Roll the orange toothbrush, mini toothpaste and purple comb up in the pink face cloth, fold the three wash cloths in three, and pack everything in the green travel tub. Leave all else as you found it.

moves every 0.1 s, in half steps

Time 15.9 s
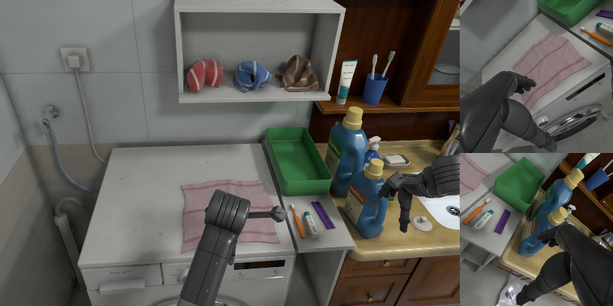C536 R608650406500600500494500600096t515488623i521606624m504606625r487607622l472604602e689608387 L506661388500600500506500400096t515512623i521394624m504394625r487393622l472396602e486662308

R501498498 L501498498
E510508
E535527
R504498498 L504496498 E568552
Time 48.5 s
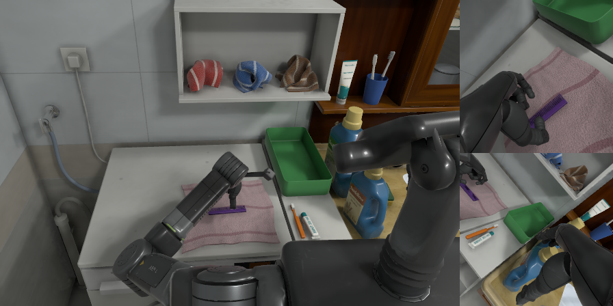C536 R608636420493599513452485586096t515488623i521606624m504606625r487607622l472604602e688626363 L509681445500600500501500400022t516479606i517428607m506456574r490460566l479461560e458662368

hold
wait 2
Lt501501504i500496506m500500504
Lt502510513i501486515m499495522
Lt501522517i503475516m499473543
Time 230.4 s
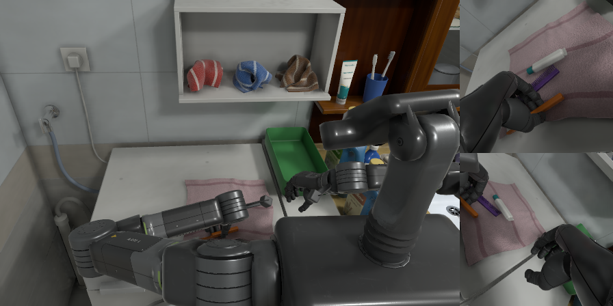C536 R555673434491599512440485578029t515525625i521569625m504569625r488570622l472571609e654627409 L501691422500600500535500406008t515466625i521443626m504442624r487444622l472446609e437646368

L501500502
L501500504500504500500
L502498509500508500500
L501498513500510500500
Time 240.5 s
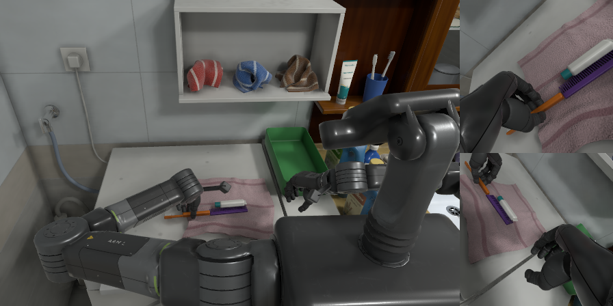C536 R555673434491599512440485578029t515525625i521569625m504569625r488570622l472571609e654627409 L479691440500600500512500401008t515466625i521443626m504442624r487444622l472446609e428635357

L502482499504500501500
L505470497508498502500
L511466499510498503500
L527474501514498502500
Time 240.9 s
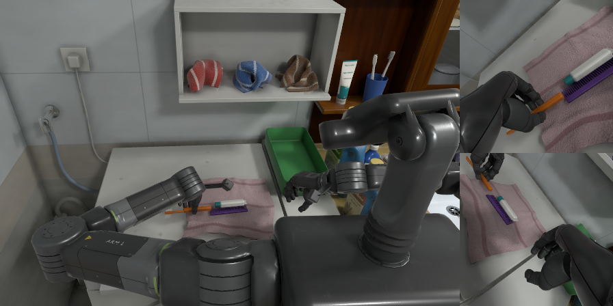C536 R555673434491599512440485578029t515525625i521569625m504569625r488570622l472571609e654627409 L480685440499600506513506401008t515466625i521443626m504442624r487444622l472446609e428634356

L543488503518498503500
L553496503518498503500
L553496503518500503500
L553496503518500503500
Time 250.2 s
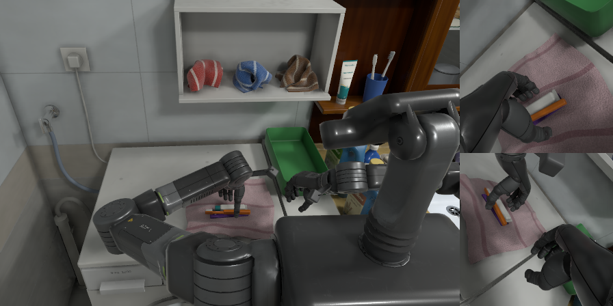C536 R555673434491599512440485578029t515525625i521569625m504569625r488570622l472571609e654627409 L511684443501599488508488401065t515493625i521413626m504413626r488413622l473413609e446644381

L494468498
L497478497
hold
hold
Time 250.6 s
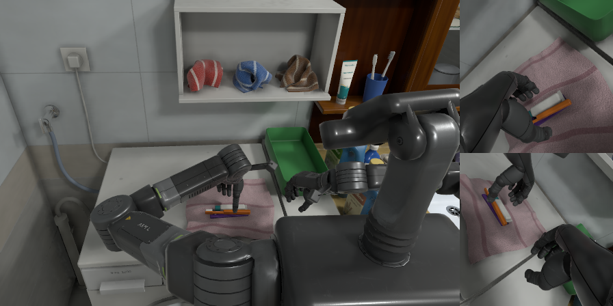C536 R555673434491599512440485578029t515525625i521569625m504569625r488570622l472571609e654627409 L510680443501599488508488401065t515493625i521413626m504413626r488413622l473413609e445642381

L502498499
Rt500504500i500497500m500497500r500496499l500497500 Lt500498500m500503500r500502500l500503500
R499498498t500504499i500498500m500499500r500495499l500496500 L499498496t500493500i500506500m500508500r500508500l500508500
R495500495498502499500t500508498i500496499m500498499 L493498494t500489500i500509500m500512500r500511500l500512500
R492502492498506499500t500501500i500499500m500499500r500498500 L488498489502500501500t500490500i500509500m500512500r500512500l500512500
R486504490498508499500t500503500i500498500 L481498485504500501500t500490499i500511499m500513499r500512500l500512500
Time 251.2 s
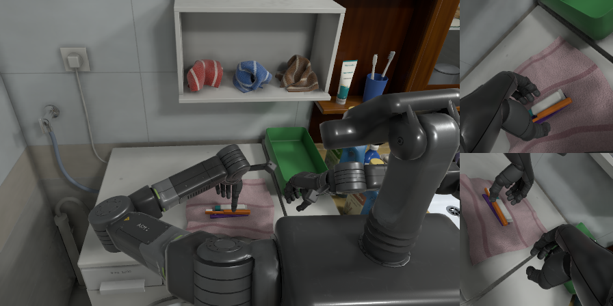C536 R554673433491599511441486580020t515531624i521565625m504567625r488565621l472567609e652628410 L508680442501599489508489401046t515484625i521421626m504424626r488423622l473425609e444642380

R481506487498510499500t500506499i500496500m500498500 L476500481506502502500t500490500i500513500m500511500r500512500l500505500
R479508484498512499500t500499500i500499500m501500500 L473500478506502500500t500490500i500512500m500506500r500506500l500505500
R477508484497514497500m500498500 L473498478506500500500t500495500i500506500m500504500r500505500
R477508484497514497500 L473498478506500502500t500496500i500504500
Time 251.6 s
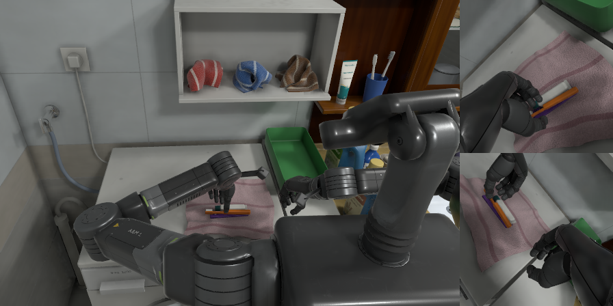C536 R549675431493599510448488585018t515532624i521564625m504566625r488565621l472567609e645630413 L503680438501600493507493400024t515473625i521434626m504434626r488433622l473432609e438641373

R477508484498514499500 L473500478506500502500t500497499i500503499m500502499
R479508484498512499500e462504513 L473498478506502500500t500493498i500505499m500503499
R479508484497512497500 L473498478506502500500t500499500i500500499m501500500
R481506485497514497500 L473498476506500502500i500499500m500499500
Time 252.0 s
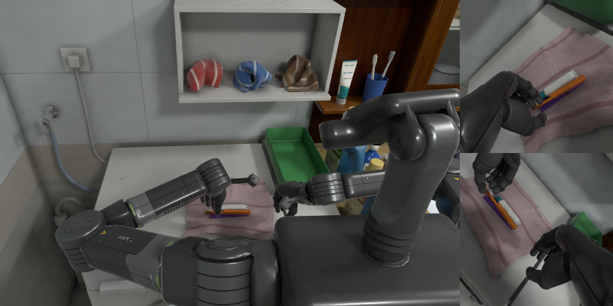C536 R545677428496600508456490589020t515530624i521564625m504564625r488565621l472567609e636631415 L497680434500600498506498400016t515468623i521438625m504437625r488435622l473433609e433639365

R481508485496514499500 L473498476506500502500
R481508485498514499500 L473500478506500502500
R481510485498512499500 L474502479506500500500
R481512485499512498500 L477504477504502499500
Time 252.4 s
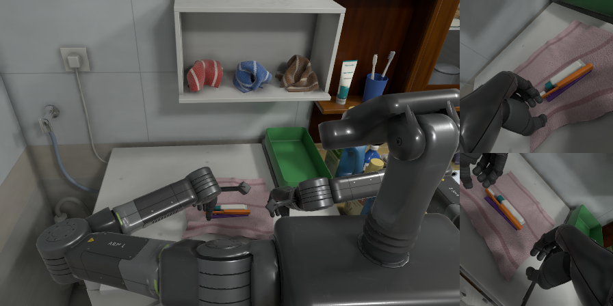C536 R540680424497600506465493594020t515530624i521564625m504564625r488565621l472567609e628634417 L491680429500600502506502400020t515471624i521436625m504435625r488435622l473433609e428636357

R483512487499512498500 L477506477504502501500
R483514487498512499500 L478508480
R485516488498510499500 L480512480
R485516488498510499500 L482516481
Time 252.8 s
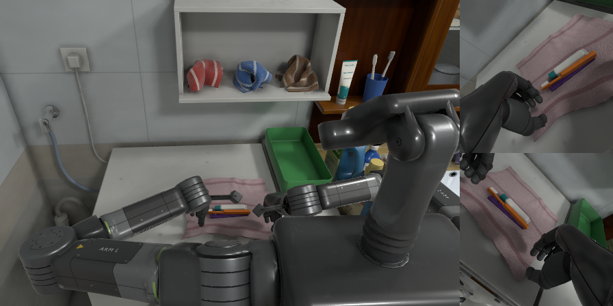C536 R536683422499600505473495596020t515530624i521564625m504564625r488565621l472567609e620637417 L486683425499600504506504400020t515471624i521436625m504435625r488435622l473433609e425633349

R488516489498508499500 L484516481
R490514491498506499500 L488514484
R495510495500506500500 L493510488
R497504495 L496504493
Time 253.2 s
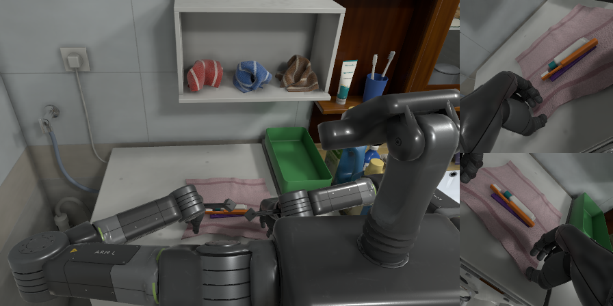C536 R534686420500600504478496598020t515530624i521564625m504564625r488565621l472567609e616640416 L483686422499600504506504400020t515471624i521436625m504435625r488435622l473433609e424631344

R501502498 L499502498
hold
hold
hold
R501504498 L502504499
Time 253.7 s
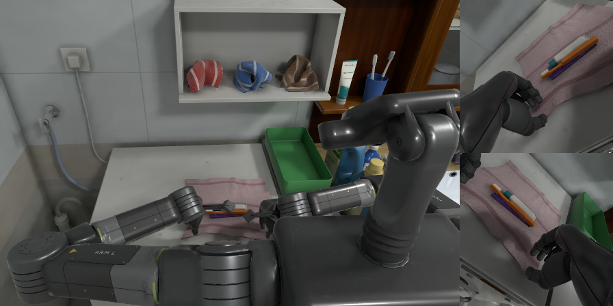C536 R534687420499600504479496598020t515530624i521564625m504564625r488565621l472567609e616641416 L482687422499600504506504400020t515471624i521436625m504435625r488435622l473433609e424631344

R501512498 L502512499
R502518499 L502516499
R502518499e501504498 L502516501
R502518499e499502498 L502516501
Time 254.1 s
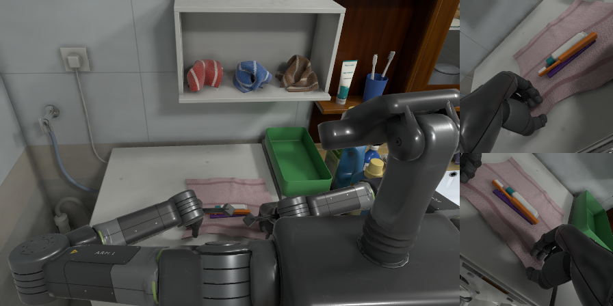C536 R533690420499600504479496598020t515530624i521564625m504564625r488565621l472567609e616642415 L482690422499600504505504400020t515471624i521436625m504435625r488435622l473433609e424632344

R502516499 L502516501
R502510499 L500510500
hold
R502502499498500499500 Li500499501m500500501
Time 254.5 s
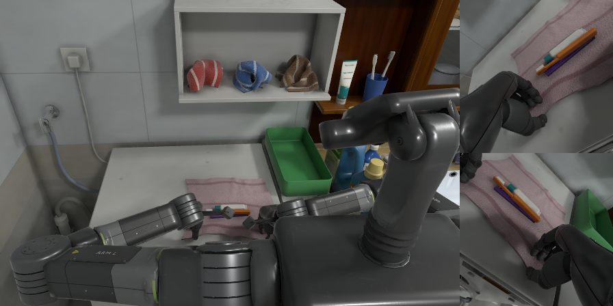C536 R533692420499600505479495598019t515530624i521564625m504564625r488565621l472567609e616642415 L482692422500600504505504400020t515471624i521437625m504436625r488435622l473433609e424632344

hold
hold
Rt500501500i500497500m500498500r500498500l501497500 Lt500497500i500502500m500502501r500504500l500503500
Rt500504500i500495500m500495500r500495500l501495500 Lt500495500i500505500m500505500r500506500l500505500
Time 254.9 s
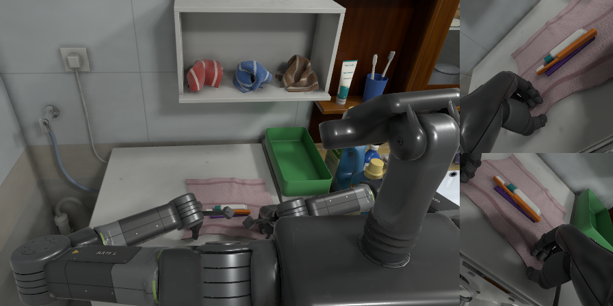C536 R533692420499600504479496598018t515530624i521563625m504563625r488564621l472566609e616642415 L482692422500600504505504400018t515470624i521437626m504437625r488437622l473434609e424632344

Lt500495500i500506500l500505500
Ri500495500m500496500r500495500l500495500 Lt500495500i500506500m500505500r500506500l500505500
Rt500503500i500495500m500495500r500495500l500496500 Lt500495500i500506500m500505500r500506500l500505500
Rt500503500i500495500r500495500l500496500 Lt500495500i500506500m500505500r500506500l500505500
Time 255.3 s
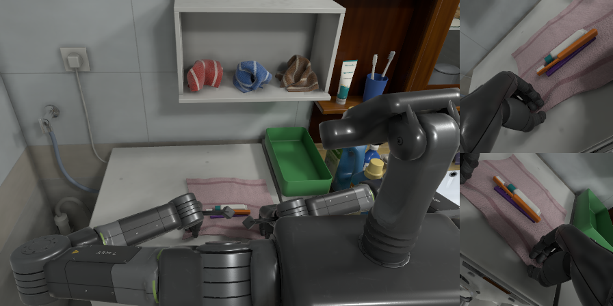C536 R533692420499600504479496598009t515534624i521558626m504558625r488557622l473560609e616642415 L482692422500600505505505400006t515465625i521444626m504443625r488445622l472441609e424632344

Rt500503500i500494500m500495500r500495500l500495500 Lt500495500i500507500m500505500r500506499l500505500
Rt500504500i500494500m500495500r500495500 Lt500494500i500507499m500505500r500506499l500505500
Rt500504500i500494499m500495500r500495500l500495500 L503504497t500493499i500505499m500505500r500506500l500506500
Rt500504500i500493499m500495500r500495500l500495500 Lt500491499i499502499m500505500l500506500
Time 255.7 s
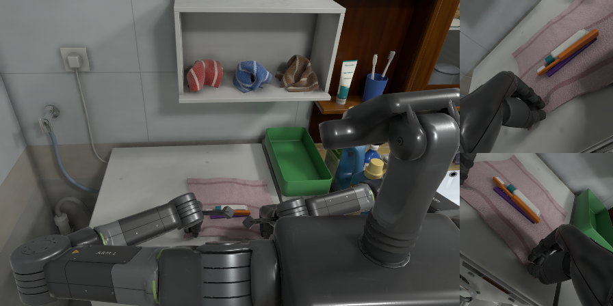C536 R533692420499600504479496598001t516537624i521553626m504553626r488552622l472554609e616642415 L482692422499600505506505400001t515463626i522447626m504448626r488452622l472447610e424632344

R502504499t499505500i500493498m500494500r500495500l500495500 Lt500496499m500506500l500505500
Rt499504500i500498499m500494499l500495500 Lt501490497i499507498m500502499
Rt500506498i499495498m501497498 Lt502481493i499512496m501504497
Rt501515494i498490496m501495497 Lt503472489i499515494m501506496
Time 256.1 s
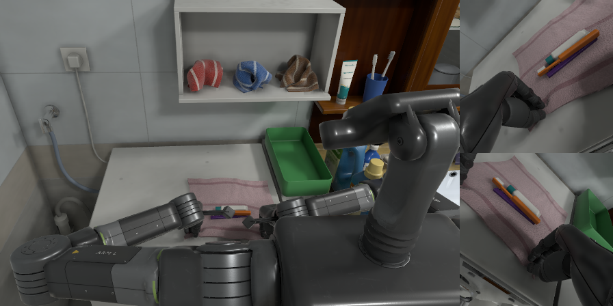C536 R533692420499600504479496598000t515537625i522553626m504550626r488547622l472549609e616642415 L482692422499600504506504400000t515463626i521448626m504449626r488453622l472451609e424632344

Rt502523491i498485495m501494497 Lt503472489i498516493
Rt502525490i498484494m501493497
hold
hold
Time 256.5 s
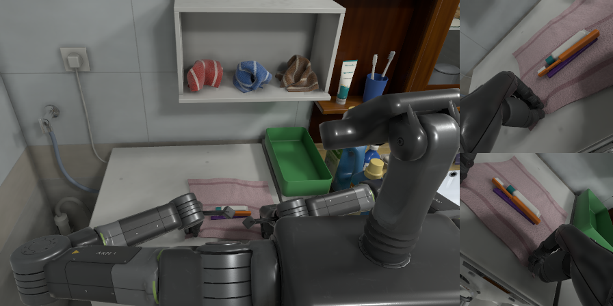C536 R533692420499600504479496598000t515539624i519552626m505550626r488547622l472549609e616642415 L482691422499600504505504400000t514461625i519448626m504449626r488453622l472451609e424632344

Rt503522491
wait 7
R503498503 L499498496
R503488505496500499500 L500490494496500499500
R503476511494500500500 L499480496494500498500
R504466517492500500500 L500468500494500500500
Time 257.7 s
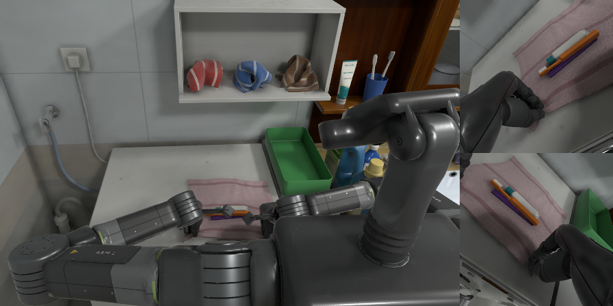C536 R533690421500600502479498598000t515540624i519551626m505550626r488547622l472549609e616641415 L482690421500600502506502400000t514461625i519448626m504449626r488453622l472451609e424631344

R502462523490500499500 L500462506489500501500
R502464525487500501500 L500464515487500501500
R501470529487500501500 L500470523486500498500
R500474533488500499500 L499472527486500498500
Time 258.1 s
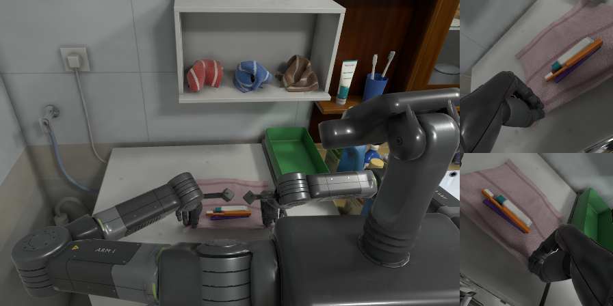C536 R533683426500600493479507598000t515539624i519551626m505550626r488547622l472549609e618637417 L482683424500600494506494400000t514461625i519448626m504449626r488453622l472451609e425631348

R499478537486500498500 L500478533485500500500
R500482539485500500500e498482506 L499482535485500500500e513504545
R502486540485500500500e499484504 L501484537485500500500
R503488538487500501500e495488503 L501486535488500499500
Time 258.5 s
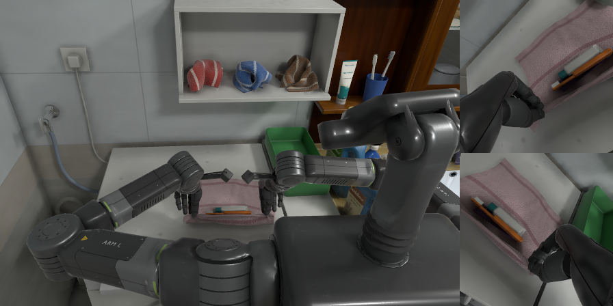C536 R533679434501598482479517596000t515539624i519550626m505550626r488547622l472549609e618634417 L481679431501598483506483402000t514461625i519448626m504449626r488453622l472451609e428632357

R500490531492500500500 L501488529490500499500
R501494519494500500500 L502492517494500500500
R502494509 L502492509
R502496501
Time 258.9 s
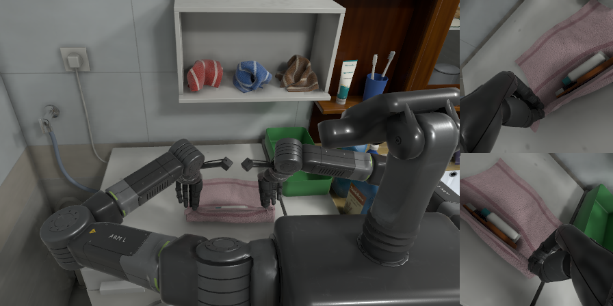C536 R533678439500597477479522595000t515540624i519549625m505550626r488547622l472549609e617633418 L481678435501597477505477403000t514461625i519448626m504449626r488453622l472451609e430633363

hold
hold
hold
R503500505498500499500 L501500504496500499500
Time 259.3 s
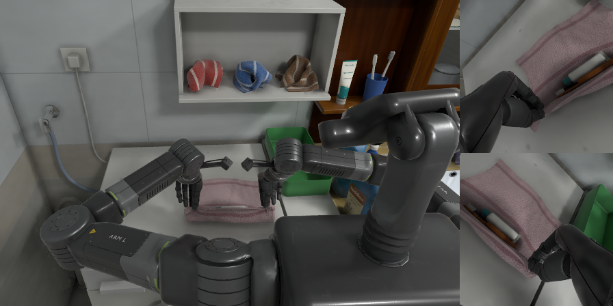C536 R533678439500597477479522595000t515541624i519549625m505551626r488547622l472549609e617633418 L481678435501597478505478403000t514461625i519448626m504449626r488453622l472451609e430633363

R503502513494500498500 L501502513494500500500
R502504523490500499500 L500504525492500500500
R500508531488500499500 L500506533488500499500
R501510535488500499500 L499508535487500501500
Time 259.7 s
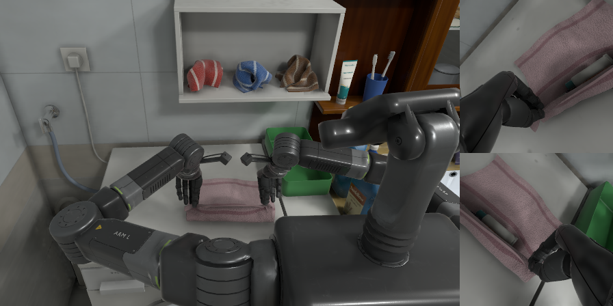C536 R533679443501596471479529594000t515541624i519549625m505551626r488547622l472549609e615633418 L480679440502596471505471404000t514461625i519448626m504449626r488453622l472451609e433634368

R501510535487500501500 L499510535487500501500
R502512532487500501500 L498514532487500501500
R503516530486500498500 L498516531485500500500
R503520528486500498500 L499520527485500500500
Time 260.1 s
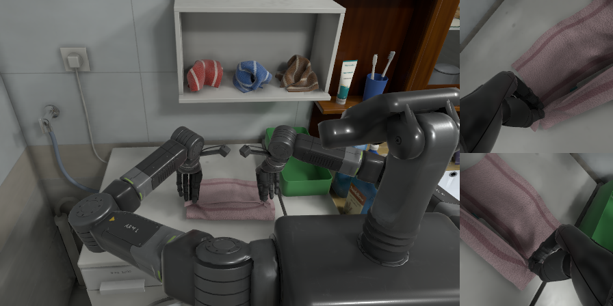C536 R533682450502592461479538590000t514541624i519549625m505551626r488547622l472549609e611634418 L480682447502592461505461408000t514461625i519448626m504449626r488453622l472451609e439636376

R504524524485502500500 L499524527486500498500
R504528517487502501500 L499528520488498499500
R503528513490500499500 L498526514492498500500
R503524505 L498522506494500500500
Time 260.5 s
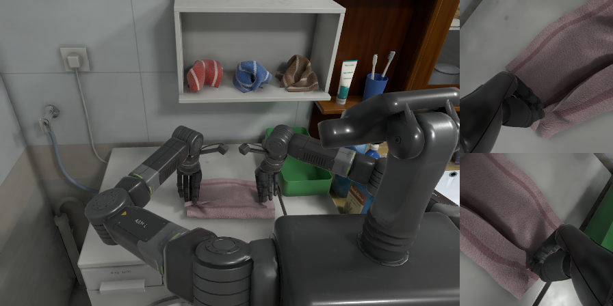C536 R533688455502588452480547586000t513541624i519549625m505548625r488547622l472549609e606636417 L479688452503588453505453412000t514461625i519448626m504449626r488453622l472451609e444638382

R502516499498500499500 L499516502
hold
R502500499 L502500499
hold
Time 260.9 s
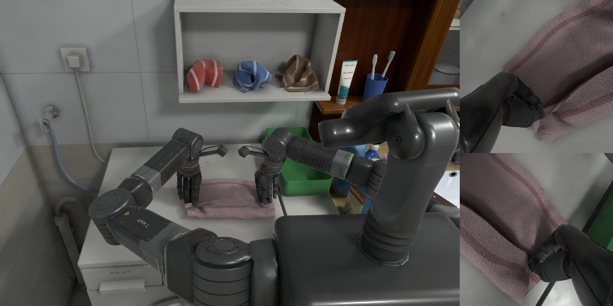C536 R533691455502587451480548585000t513541624i519549625m505548625r488547622l472549609e606637416 L479690452503588452505452413000t514461625i519448626m504449626r488453622l472451609e445639383

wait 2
Rt503513495i501494498m499500499r500504500l499505501 Lt503482493i502509496m500501498r499495500l499496500
R502496501t502499499i502508502m499511502r500511501l499510501 L502498501t502498497i502496499m500493499r500491500l499490501
Rt502489500i501514501m499514500r500515501l500517500 Lt501508499i502487501m500489500r500483500l499483501
Rt501487501i501514501m500511500r500510500l500513500 Lt500511499i500487499m500487500r500485501l500488500
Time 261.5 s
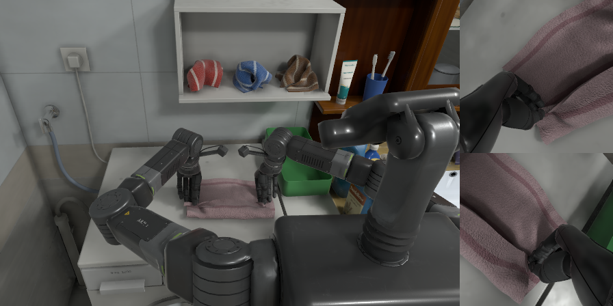C536 R533690455502587451480548585001t515540623i520554627m504557626r487556622l471558610e605637416 L479690452503588452505452413002t515461624i521444625m504444625r488445622l471442610e445639383

Ri501512500m500508499r500508499l501507499 Lt500512500i500488499r500490500l501494499
Ri501506499m500506500r500505499l501504499 Lt500506500l501496499
Ri500504499m500506500r500504500 Lt500502500m500495501
Ri500503499m500505501l500502500 L501498498498500499500t500499501
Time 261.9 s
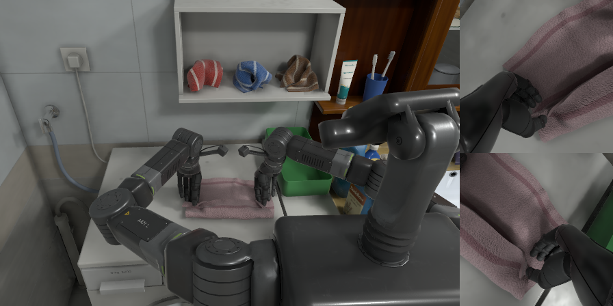C536 R533690455502587452480548586019t515529624i521563625m504564624r488565621l473566609e605636416 L479690452503588452505452412022t515472624i521434624m504436624r488435622l472434609e445639383

Ri500503499 Lt500498500i500494501m500497501r500501500l500501500
L502500499t501492499i500499501m500501500r500503500l500503500
Ri500502500m500504501 Lt501487497i500503500m500503500
Rm500504502 Lt501485496i500505499m500503499
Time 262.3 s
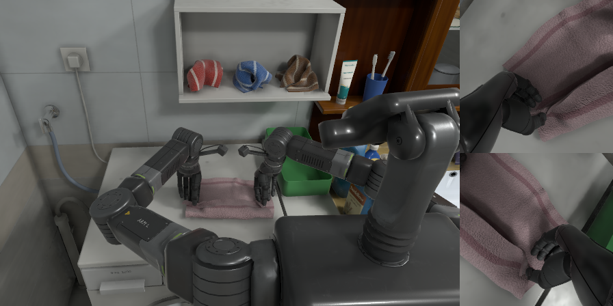C536 R533690455502587452480548586021t515529625i521566624m504565624r488565622l472567609e605636416 L479690452503587451505451413015t516466623i521434625m504437624r488437622l472435609e445639383

Rt500504499i500502501m500502501r500497500l500497500 L502500499t501490497i500504499m500503499r500502500l500501500
R502498501t501509498i500499500m500500501 L502498501t500498500i500501500m500501500r500502500l500502500
R504498501t501512497i500497500m500499500 L501496502t500504502i500499501
R504498501m500499500 Lt499506502i500498501r500502500
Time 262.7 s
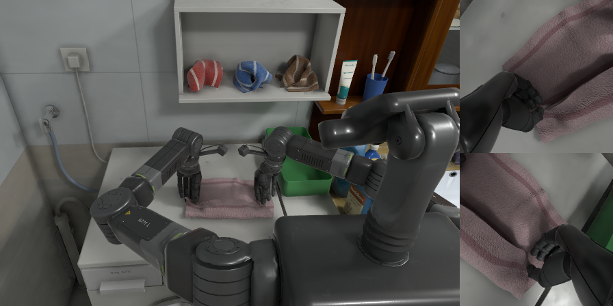C536 R533690455502587452480548586013t516536623i521565624m504564625r488562622l472564609e605636416 L479690453503587451505451413005t516459622i521437624m504439624r488439622l472437609e445639384

R504498501t500504499r500499500l500499500 L501496502m500500501r500502500l500502500
R502498501t500499501r500498500l500498500 Lt499504501
R502496501t500497501i500501500 L500496500i500498501
R502496501t500496501i500502500 L500496500t500502501
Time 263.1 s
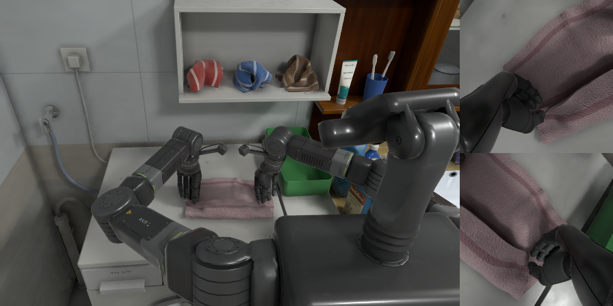C536 R533690456502587451480548585009t516538623i521563624m504563624r488561622l472563609e605636416 L479690453503587451505451413011t515464623i521436625m504439625r488441622l472439609e446638384

Rr500499500 Lr500501500
Rt499497501 Ll500501500
Ri500501501
Rt500498501
hold
Ri500501500 Lt500501500
Rl500499500
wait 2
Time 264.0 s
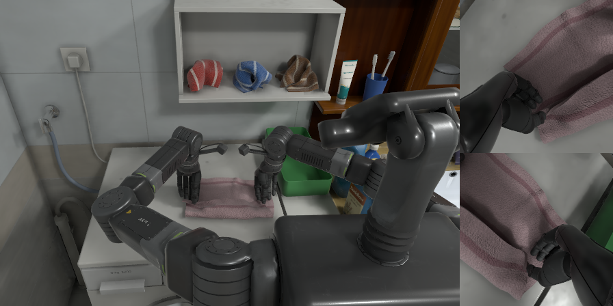C536 R533690456502587452480548585015t515534624i521565625m504563625r488560622l472561609e605636416 L479690454503587451505451413013t515466624i521436625m504439625r488442622l472440609e446638384

R501498502502500501500 L501498504504500501500
R501496511506500502500t500499500 L501496511506500502500
R501496521510500501500 L501496521512500501500
R503494530514500502500 L500492531516500502500
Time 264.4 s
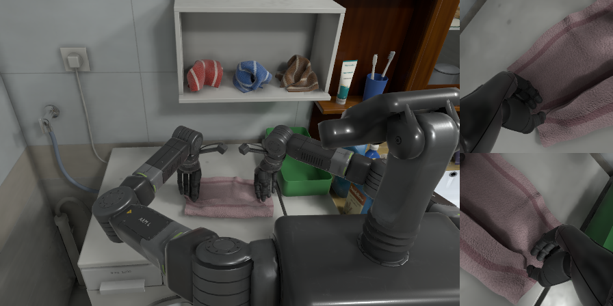C536 R533690460502590456480544588016t515533624i521566625m504563625r488560622l472561609e605636416 L478690457503590457505457410014t515466624i521436625m504439625r488442622l472440609e446638384

R501488529518500501500 L500486531518500501500
R499480529520500501500e505482503 L501478529520500501500
R499474527522500502500 L502474525522500502500
R499474527522500502500t500496500i500499500m500502500r500506500l500506500 L501474527524500502500t500505500m500496500r500493500l500493500
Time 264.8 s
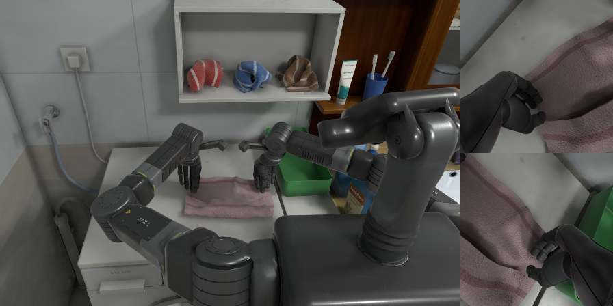C536 R532686467501595470480530593017t515533624i521566625m504563625r488560622l472561609e605633417 L478686464502595470506470405014t515466624i521435625m504439625r488442622l472440609e446638384

R497482528520500501500 L503480530520500501500
R496488532520500501500 L504490532518500501500
R495494534518500501500 L503496536518500501500l500497500e505500505
R495498536518500501500 L503498536518500501500e505500505
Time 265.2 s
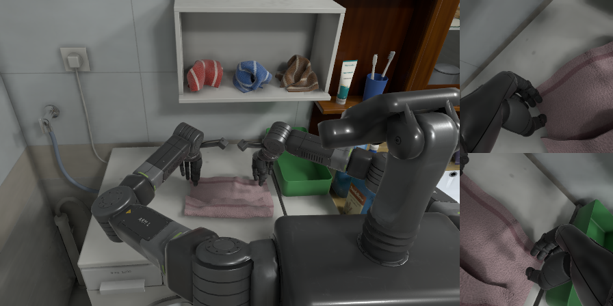C536 R531685474501599483479517596021t515529624i521565625m504565625r488565622l472567609e605632417 L478684472501599484506484401020t515471624i521435625m504435625r488435622l472433609e446638384

R493498533518500501500 L503498536518500501500
R494498531518500503500 L504498532518500501500
R498498524514500502500 L504498524514500502500
R500500515510500501500 L504498516510500501500
